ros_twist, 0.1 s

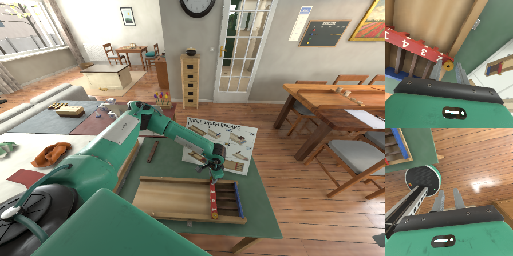R 385 -358 339, 0 1 -100, 40 -92 -1, 24. L 503 93 73, -1 1 -100, 77 64 0, 35. Base. Head 26 40. Camera 132 35 739, 69 33 -65, 43 -90 0

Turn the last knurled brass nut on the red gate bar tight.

right_twist: {linear: {x: 0.000, y: 0.000, z: 0.000}, angular: {x: 0.00, y: 0.00, z: 0.00}}
right_gripper: {position: 0.024}
left_twist: {linear: {x: -0.012, y: 0.003, z: 0.004}, angular: {x: 0.04, y: -0.08, z: 1.96}}
left_gripper: {position: 0.035}
cmd_vel: {linear: {x: 0.000, y: 0.000}, angular: {z: 0.00}}
head: {pan: 0.00, tilt: 0.00}
